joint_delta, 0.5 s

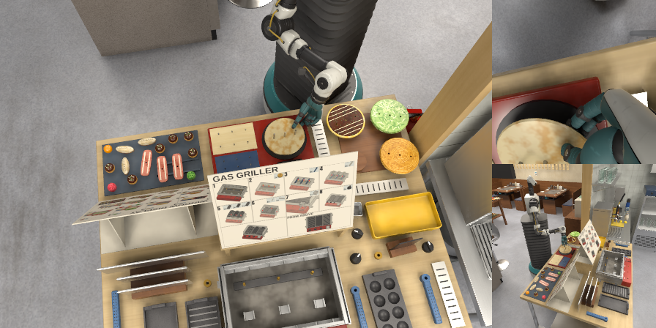R joints -2 29 100 2 -95 -95, 333 -519 51, 10 -89 -44, -7 43 -90, 2, tips 16 38 123, 24 55 125, 6 55 125, -10 43 56, -22 41 51. Torso joints 413. Base. Camera 804 -1116 1538, -30 22 -93, 64 76 -2

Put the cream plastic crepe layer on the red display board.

R506583506701479527498t500504499i499496499m500497499r500500501l501500501 B500500500
